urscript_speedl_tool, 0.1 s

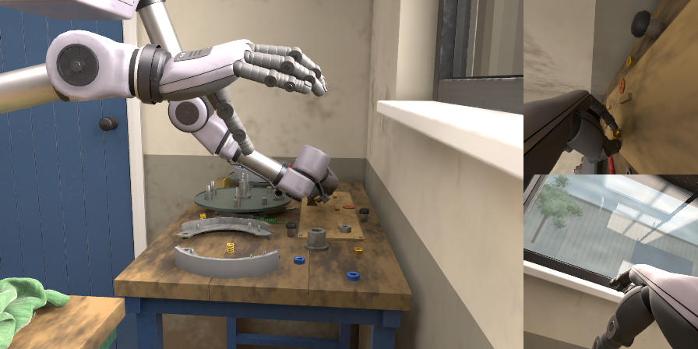R 21 36 571, 72 67 18, 69 -68 -25, 96, tips 15 -12 123, 26 105 124, 5 106 125, -16 106 122, -40 102 103. L 150 321 1315, -32 71 63, -80 16 -58, 4, tips 14 -33 124, 22 -60 125, 5 -44 71, -11 -40 63, -27 -38 57. Base. Camera 346, 0 19 98, 100 0 0

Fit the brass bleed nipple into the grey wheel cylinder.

speedl(in_tool([0.000, 0.000, 0.000, 0.00, 0.00, 0.00]), a=5) # right
rq_move(0) # right
set_thumb([0.000, 0.000, 0.000]) # right
set_index([0.000, 0.000, 0.000]) # right
set_middle([0.000, 0.000, 0.000]) # right
set_ring([0.000, 0.000, 0.000]) # right
set_little([0.000, 0.000, 0.000]) # right
speedl(in_tool([-0.042, 0.030, -0.034, -0.23, 0.83, 0.72]), a=5) # left
rq_move(255) # left
set_thumb([0.000, 0.000, 0.000]) # left
set_index([0.006, -0.015, 0.003]) # left
set_middle([0.000, 0.000, 0.000]) # left
set_ring([0.000, 0.000, 0.000]) # left
set_little([-0.001, 0.000, -0.016]) # left
set_base([0.000, 0.000, 0.00])
